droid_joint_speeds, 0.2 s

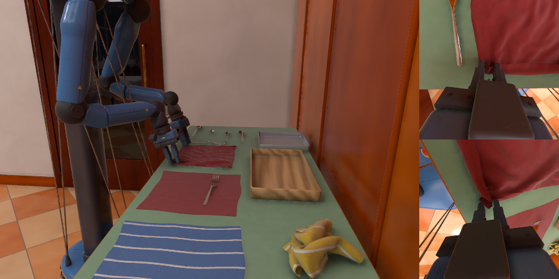R joints -53 -21 110 -14 -78 -36, 283 -39 23, 31 0 -95, 95 1 31, 22. L joints -5 -35 117 -2 -65 -6, 281 204 23, 31 0 -95, -19 -98 -6, 22. Torso joints 728. Base. Camera 597 -1183 468, -14 95 -29, 99 14 -1

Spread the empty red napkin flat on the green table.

[0.01, -0.02, 0.04, 0.00, -0.02, -0.02, 0.77, 0.00, 0.00, 0.03, 0.00, -0.02, 0.00, 0.76, 0.000, 0.000, 0.000, 0.00]
